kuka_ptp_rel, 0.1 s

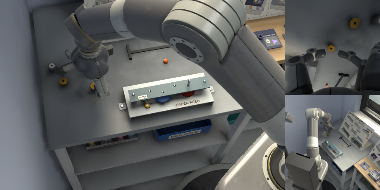R joints -25 42 -18 97 3 47 5, 635 112 33, 5 -2 -100, 95 -29 5, 33, tips 0 -31 158, 30 123 159, 0 26 159, -30 120 162. Torso joints 682. Base. Camera 144 446 1004, 32 -37 -87, -71 -70 4

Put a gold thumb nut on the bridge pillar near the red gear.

PTP_REL {A1 0.10, A2 0.58, A3 0.20, A4 -0.05, A5 0.33, A6 -0.62, A7 0.12}
GRIP(35.8)
